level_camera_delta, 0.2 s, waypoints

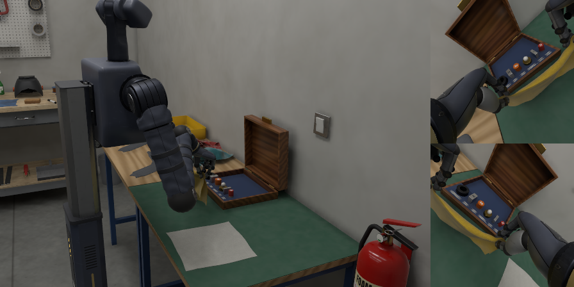R -37 633 1529, 3 100 2, 83 -4 56, 0, tips 15 33 125, 23 46 124, 6 48 125, -10 41 60, -22 40 54. L -121 634 1701, 3 100 0, -95 3 -31, 1, tips 15 -32 124, 23 -46 124, 6 -51 124, -10 -41 60, -21 -41 54. Camera 1607, 0 31 95, 100 -1 0

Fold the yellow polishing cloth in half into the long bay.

R534468519501501499500t501507498i499498499m500499499r500500500l501501499 L534469519501501499499t500498499i499502499m500500500r500500500l500500500
